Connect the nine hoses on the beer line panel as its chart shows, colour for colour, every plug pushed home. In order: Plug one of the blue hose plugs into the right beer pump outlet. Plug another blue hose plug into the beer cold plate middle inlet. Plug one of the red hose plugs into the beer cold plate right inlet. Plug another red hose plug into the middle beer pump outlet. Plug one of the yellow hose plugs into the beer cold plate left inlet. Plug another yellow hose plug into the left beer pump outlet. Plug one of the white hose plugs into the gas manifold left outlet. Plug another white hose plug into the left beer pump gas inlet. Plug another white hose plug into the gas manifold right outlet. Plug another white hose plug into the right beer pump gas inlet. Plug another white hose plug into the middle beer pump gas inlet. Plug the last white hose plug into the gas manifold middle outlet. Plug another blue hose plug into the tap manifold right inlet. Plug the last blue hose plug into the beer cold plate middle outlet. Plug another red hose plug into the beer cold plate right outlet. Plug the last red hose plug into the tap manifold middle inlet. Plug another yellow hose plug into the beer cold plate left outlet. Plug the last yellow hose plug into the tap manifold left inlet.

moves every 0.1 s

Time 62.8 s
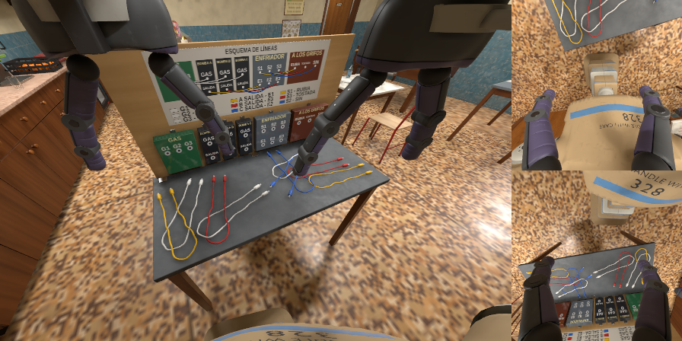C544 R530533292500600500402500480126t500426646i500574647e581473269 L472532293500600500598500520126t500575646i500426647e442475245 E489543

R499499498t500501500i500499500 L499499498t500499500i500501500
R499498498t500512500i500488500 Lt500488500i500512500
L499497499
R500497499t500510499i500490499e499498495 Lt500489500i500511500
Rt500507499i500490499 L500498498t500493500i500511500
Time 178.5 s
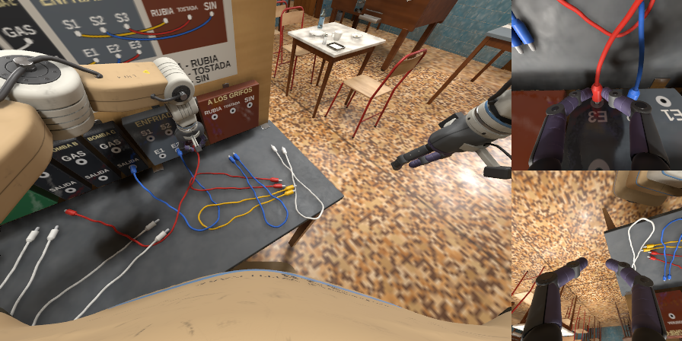C555 R591584315496598520401500483027t500478646i500522646e630510263 L441623366483595526415499447011t500514646i500487646e424536307 E500554

hold
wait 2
L498499500t500484493i500523489
L497499502t500481490i500527485
L496498503t500478489i500531482
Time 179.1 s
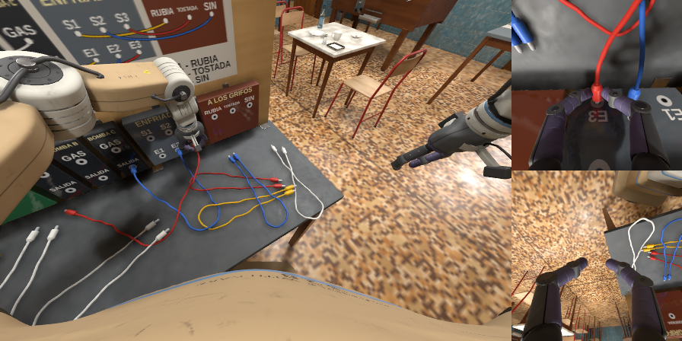C555 R591584315496598520401500483027t500478646i500522646e630510264 L440623366483595526415499447010t500514645i500487646e424536307 E500554

L495498505t500475487i500535479
L495498506t500473485i500538475
L495499505t500472484i500540473
L494498506
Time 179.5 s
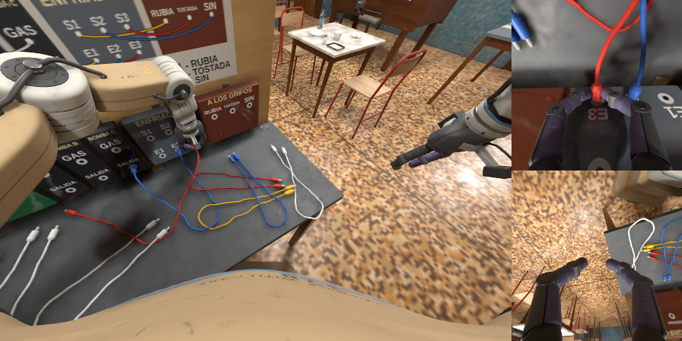C555 R590584315496598520401500483027t500478646i500522646e630510264 L440623368483595525415499447009t500513645i500487646e425537308 E500554

L493498508
L493499509
L492499510
hold
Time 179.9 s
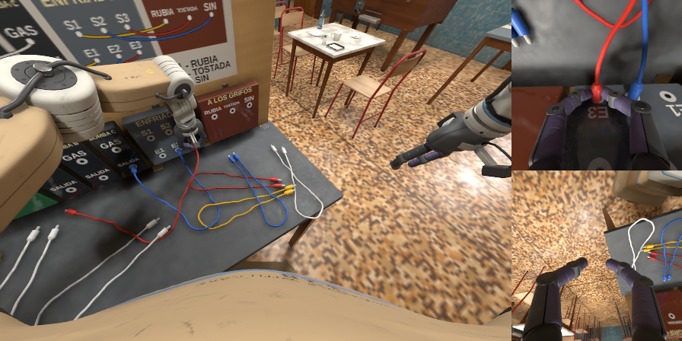C555 R590584316496598520401500483027t500478646i500522646e629510265 L439623370484596525415499447009t500514645i500488645e427538308 E500554

hold
L495498505
hold
hold
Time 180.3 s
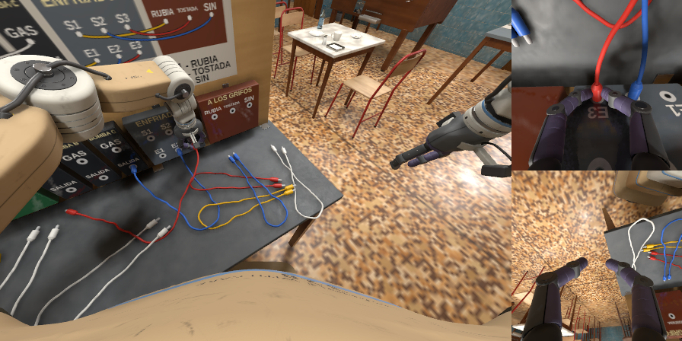C555 R590584316496598520401500483027t500478646i500522646e629510265 L439623370484595525415499447009t500514645i500488645e426538308 E500554

hold
L497498502t500476487i500534479
L499498499t500489495i500516493
L499498499t500501500i500499500
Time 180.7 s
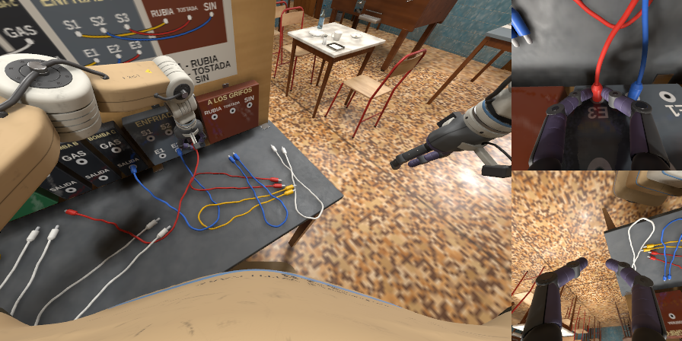C555 R590584315496598520401500483027t500478646i500522646e630510264 L439623369483595526415499447011t500515645i500487646e426537307 E500554

L499497498t500503500i500497500
L501490494t500504500i500496500
L504484489t500506500i500493500
L506480486
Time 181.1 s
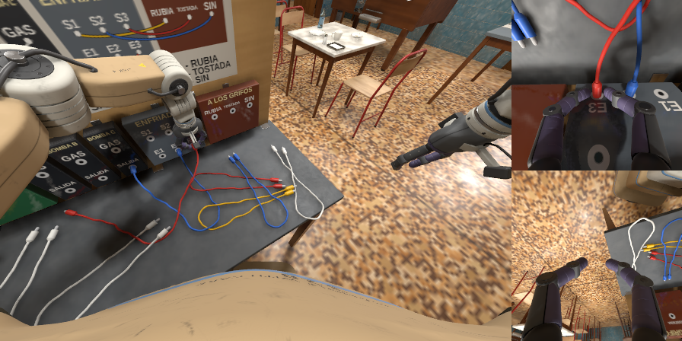C555 R591584315496598520401500483027t500478646i500522646e630510263 L440620367483595526415500447019t500519645i500483646e423534307 E500554

L507480485
L504486489i500498501
L501494495
L499498498
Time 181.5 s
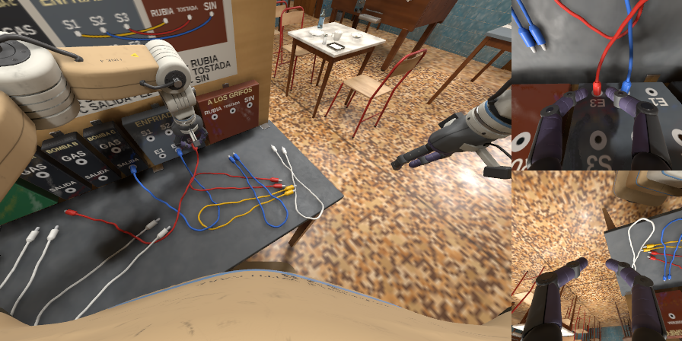C555 R591584315496598520401500483027t500478646i500522646e630510263 L442614363483595527415500447027t500522646i500479647e421531306 E500554

hold
hold
hold
L490499493499499499500
L480500487498498498500e481495497
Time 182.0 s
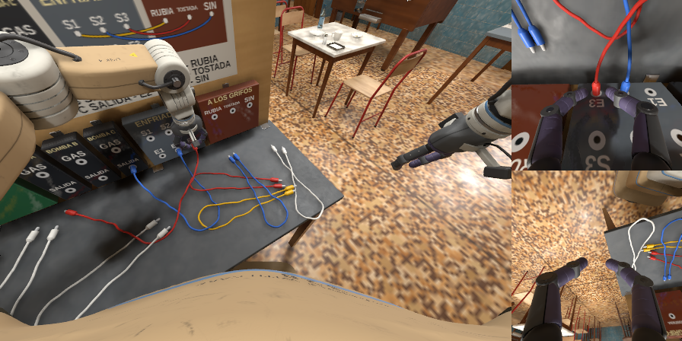C555 R590584315496598520401500483027t500478646i500522646e630510263 L441614362483595526415500447027t500522646i500478647e419530306 E500554

L468500480497497498500
L459500475496496497500e461490489
L454500472495496497500
L453500470495496497500
